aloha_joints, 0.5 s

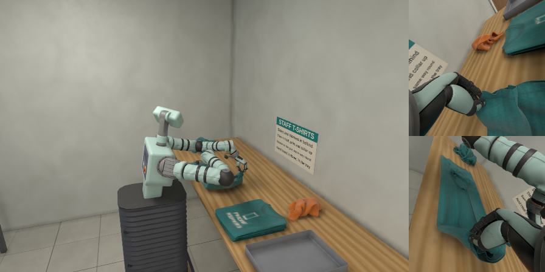R joints 82 59 -65 139 82 -82 80, 388 -51 137, 0 0 -100, 70 71 0, 0, tips 13 36 102, 18 48 105, 4 46 104. L joints 81 24 -50 81 77 -88 57, 598 -49 136, 0 0 -100, -82 57 -1, 0, tips 15 -34 102, 18 -47 105, 3 -46 104. Torso joints 195. Base. Camera -143 -1628 960, 27 91 -31, 96 -29 -1
[1.422, 0.426, -0.867, 1.413, 1.338, -1.536, 0.987, 0.00, 0.015, -0.034, 0.102, 0.018, -0.047, 0.105, 0.003, -0.046, 0.104, 1.437, 1.034, -1.133, 2.422, 1.434, -1.431, 1.392, 0.00, 0.013, 0.036, 0.102, 0.018, 0.048, 0.105, 0.004, 0.046, 0.104, 0.195, 0.000, 0.000, 0.000]

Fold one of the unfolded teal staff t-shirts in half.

[1.470, 0.590, -0.787, 1.516, 1.540, -1.664, 0.989, 0.00, 0.015, -0.048, 0.096, 0.017, -0.035, 0.100, 0.004, -0.042, 0.102, 1.696, 0.876, -1.123, 2.308, 1.645, -1.532, 1.525, 0.00, 0.014, 0.050, 0.096, 0.017, 0.036, 0.100, 0.004, 0.043, 0.102, 0.196, 0.000, 0.000, 0.000]
